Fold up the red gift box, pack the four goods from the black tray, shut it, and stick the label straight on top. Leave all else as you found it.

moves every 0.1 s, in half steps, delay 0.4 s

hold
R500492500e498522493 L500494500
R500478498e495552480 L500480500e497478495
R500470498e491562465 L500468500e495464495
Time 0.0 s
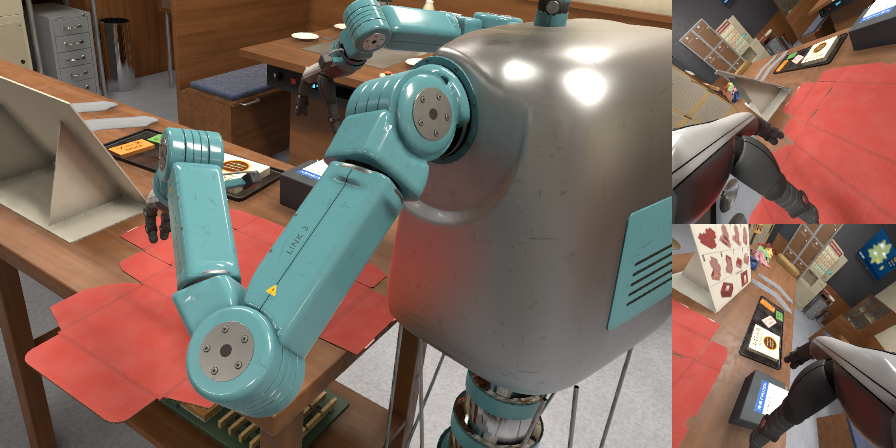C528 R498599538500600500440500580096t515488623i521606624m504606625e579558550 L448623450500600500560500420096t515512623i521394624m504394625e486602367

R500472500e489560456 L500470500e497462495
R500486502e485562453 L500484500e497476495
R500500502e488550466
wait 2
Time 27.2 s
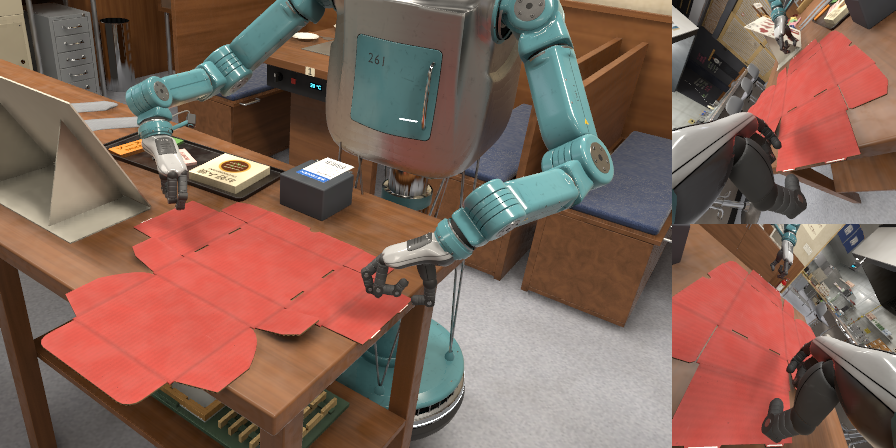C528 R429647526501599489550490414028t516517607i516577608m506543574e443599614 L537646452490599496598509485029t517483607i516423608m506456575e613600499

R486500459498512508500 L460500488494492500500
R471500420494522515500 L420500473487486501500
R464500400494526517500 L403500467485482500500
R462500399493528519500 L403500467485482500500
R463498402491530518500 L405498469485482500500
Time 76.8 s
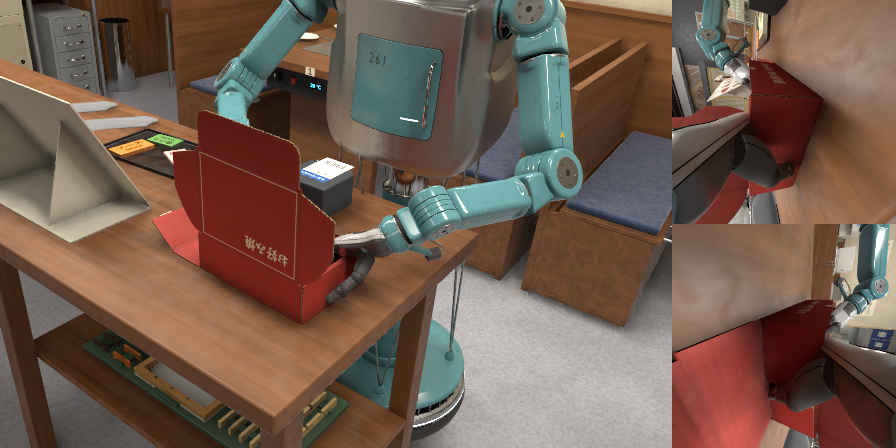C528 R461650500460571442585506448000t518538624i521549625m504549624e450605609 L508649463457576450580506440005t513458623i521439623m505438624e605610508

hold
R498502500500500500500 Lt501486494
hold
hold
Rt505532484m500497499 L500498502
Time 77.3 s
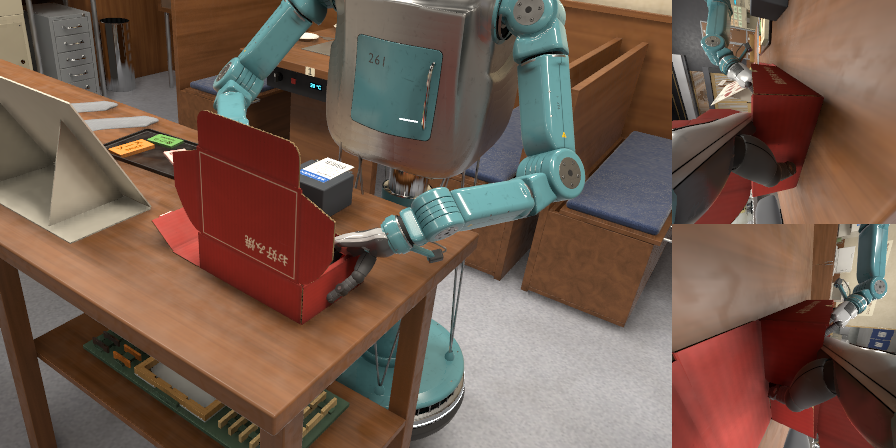C528 R461650500460571442585506448000t519538624i521549625m504549624e450605609 L508648463455575451578507438005t514459623i521439623m505438624e605609508

hold
R500500500
hold
Lt501486494
hold
Rt503525489i497483491m500499499
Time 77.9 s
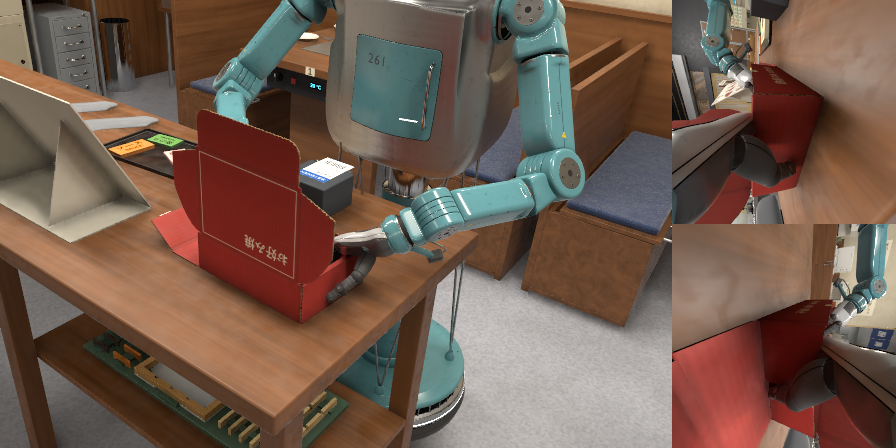C528 R461649500460571442585505448000t519538624i522550625m504549625e450605609 L507648463455574451578507438005t514459623i521439623m505438624e605609508

Rt501509498i499494498m500499500
Rt500499500i500501500m500501500 L500500502t500486495
Rt500499500m500501500
Rt500499500i500502500m500502500
Rt500499499i500503500m500503500 Lt500484494m500504499
Rt500496499i500508500m500508500
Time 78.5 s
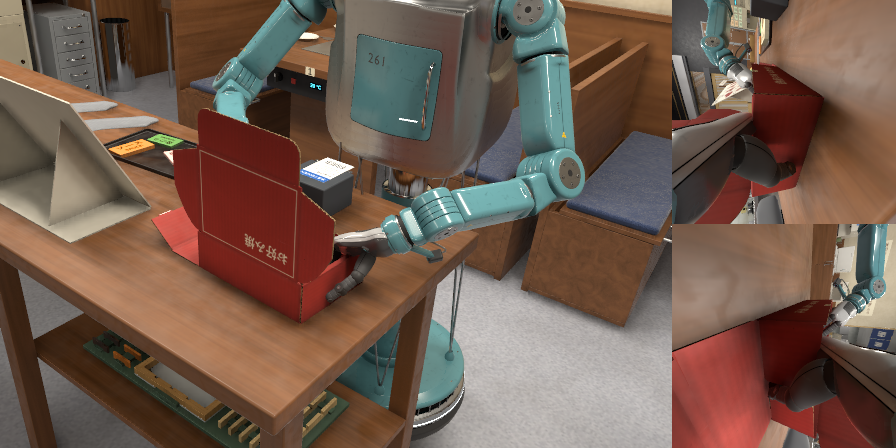C528 R461649500460571442585506448000t519537625i522550625m504549625e450605609 L507648463455574451578507438005t514459623i521439623m505438624e606609508

Rt498493499i500513500m500511500 Li500504499
Rt497494500i500514500 Lt500485494m500505498
Rt497498500i499512500 Lt499491496i500501500m500503498
R501496502502502499500t498498500i499512500m500505500
R505466512510510486500t499494501i499515500m500510501
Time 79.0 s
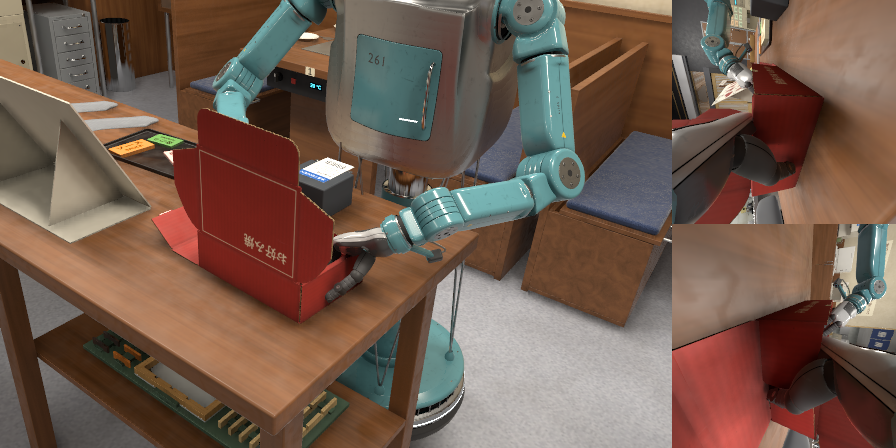C528 R461649500460571442585506448007t518533624i522554625m504555625e450605609 L507648463455574451578507438005t513458623i521438623m505437625e605609508

R511432521515522473500t500491500m501511500 Lm500504499
R513410528517528465500t500493500i500502501
R506406533518530463500i501497501
R482420545517528459500t500499500i501496501m500501500
R456444559513526456500
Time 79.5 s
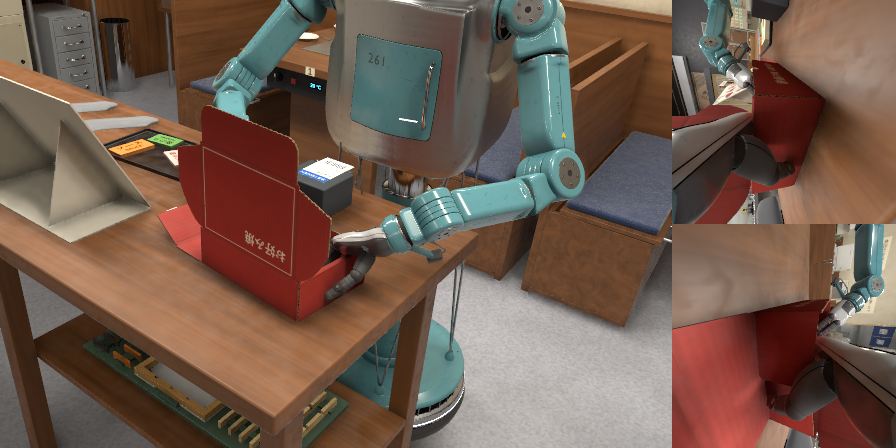C528 R462645502462576447583502444031t515525624i521575624m504568625e449605609 L507648463454574451578507438006t513457623i521437624m505436625e606609508

R433474569509524457500i500499500
R421496573506520460500e480476579
R417506574504518462500e486478577
R416512571503518464500
R415524565501516465500
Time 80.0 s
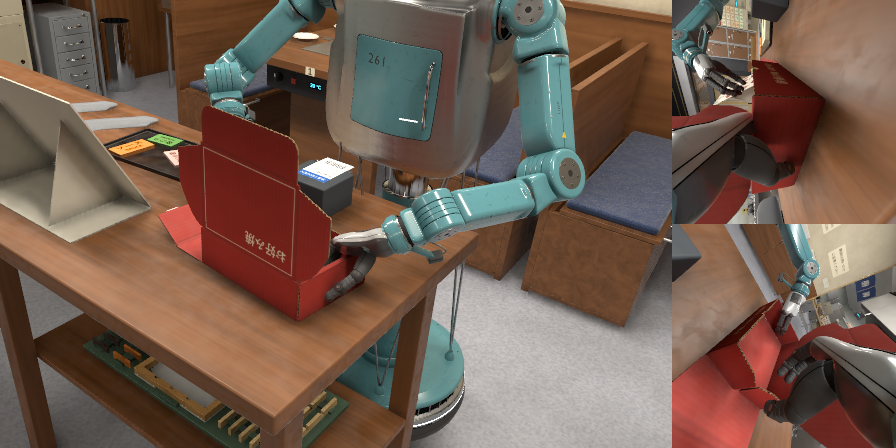C528 R458626515482593467564485424038t515520624i521574626m504573625e443599619 L507648463454574451578508438006t513457623i521437624m505436625e606609508

R419538558496512468500
R428562537486508476500
R442578516482504483500
R468558504486502490500
R490522499494500499500
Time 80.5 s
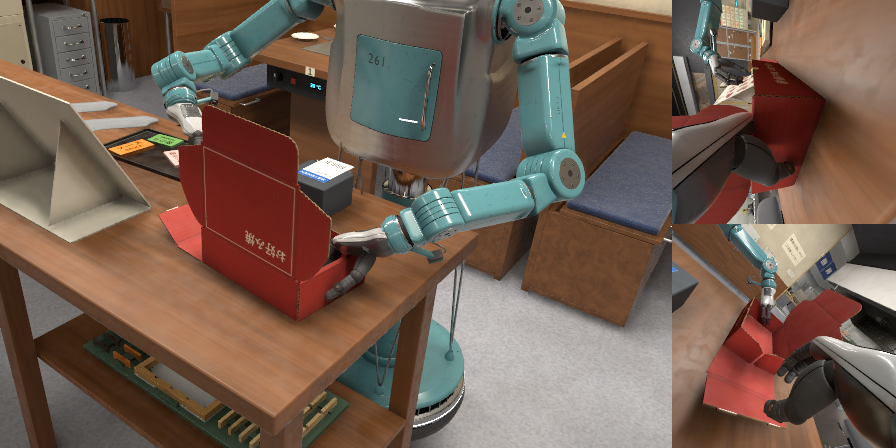C528 R437630533509595470543469415038t515520624i521574625m504573625e441595635 L507648463454574451578508438006t513457623i521437624m505436625e606610508

hold
hold
hold
R509524506498506500500
R518544511495512497500
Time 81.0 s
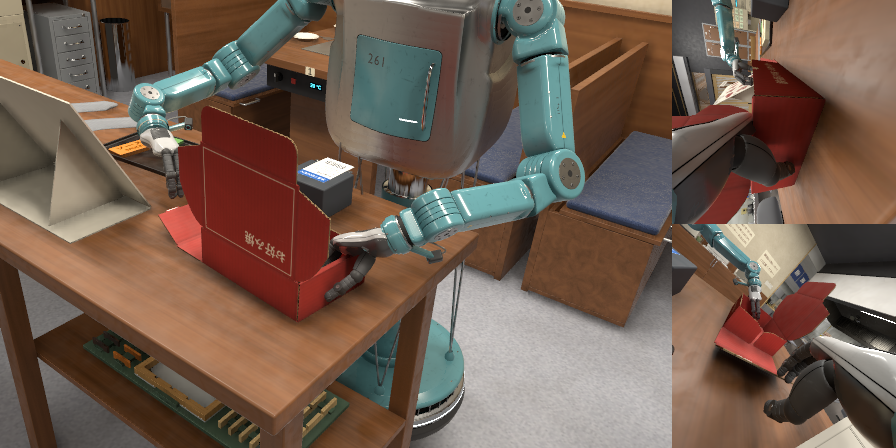C528 R427641536519589459537455418038t515520624i521574625m504573625e446601632 L507648463454574451578508438006t513457623i521437624m505436625e606610508

R529534499482510491500
R536510480471506491500
R541498467477502492500
R547496462488500497500 Lt499488496i500503500m500505499
R550502457503496503500i501506501 Lt500484494i500503499
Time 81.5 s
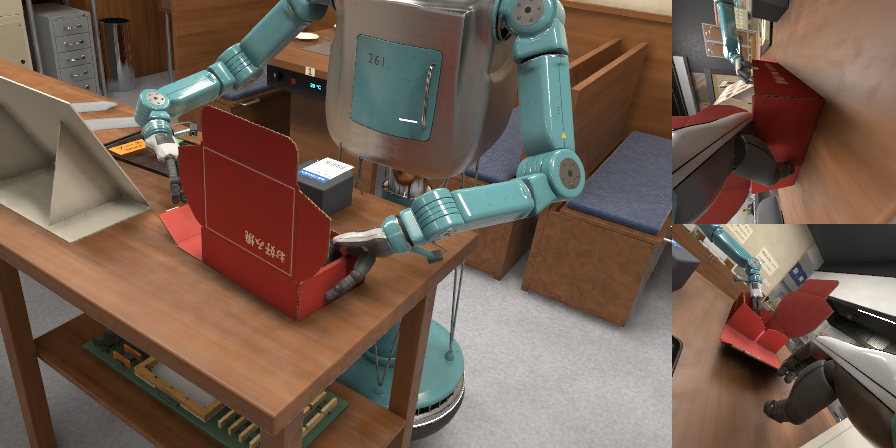C528 R429646537518589457533454418038t515520624i521574625m504573625e449603634 L507648463454574451578508438006t513457623i521437624m505436625e606610508

R543502460508494508500i501504501 Lt501487496i500502500m500503499
R531488469490492506500 Lt501490496i500501499
R525478475469490500500i500503500
R523470473463484501500 Lt501488495i500502499m500504498
R527466468464480505500 Lt501486494i500503499m500505498
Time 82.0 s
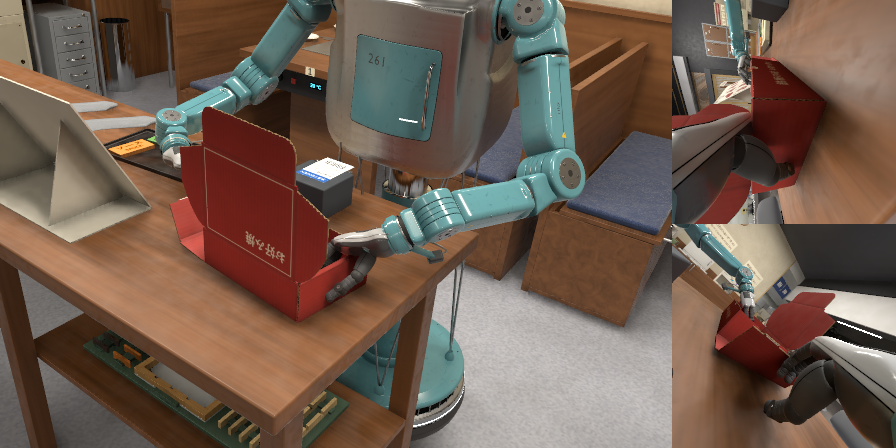C528 R440646529521581445529441424037t515520624i521572625m504573625e457610632 L507648463454574451578508438005t512458623i521439624m504437625e606610508

R533468461467478508500i501506501 Lt502484494i500504499
R536474458470478511500
R538480456474478514500i501505501
R541486455480480515500 Lm500506498
R543494453482480520500
